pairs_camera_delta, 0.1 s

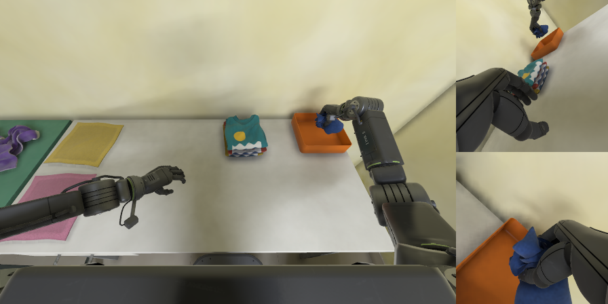R 400 -127 725, -1 51 86, -6 -86 51, 12, tips 11 22 105, 18 47 106, 3 48 106, -11 41 102, -24 42 92. L -164 108 541, 27 37 89, -72 69 -7, 36, tips 13 -15 104, 18 -63 105, 3 -64 105, -11 -64 102, -23 -65 92. Base. Head 0 54. Camera 1422, 0 -58 -81

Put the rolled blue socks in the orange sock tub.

R: position x=+2 y=+2 z=+18 rotation rx=-0.1 ry=+1.9 rz=+1.7 grip=-12 thumb thumb_x=+1 thumb_y=+5 thumb_z=-1 index index_x=+0 index_y=-3 index_z=-1 middle middle_x=+0 middle_y=-2 middle_z=-1 ring ring_x=+0 ring_y=+0 ring_z=+0 little little_x=+0 little_y=+0 little_z=+0 | L: position x=+0 y=+0 z=+0 grip=-1 thumb thumb_x=+0 thumb_y=+0 thumb_z=+0 index index_x=+0 index_y=+0 index_z=+0 middle middle_x=+0 middle_y=+0 middle_z=+0 little little_x=+0 little_y=+0 little_z=+0 | base forward=+0 left=+0 turn_left=+0.0
